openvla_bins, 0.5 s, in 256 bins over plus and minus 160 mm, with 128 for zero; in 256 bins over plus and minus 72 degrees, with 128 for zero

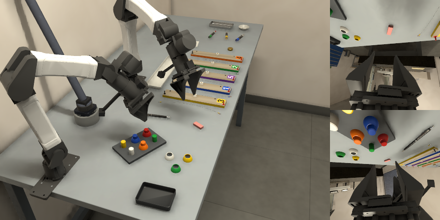R -83 18 1179, 62 51 60, -32 -54 78, 52. L 88 -58 1240, 42 90 7, 77 -40 50, 52. Camera 809, -3 -81 -58

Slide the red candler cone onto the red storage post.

98 126 105 128 123 124 178 128 128 128 128 128 128 176
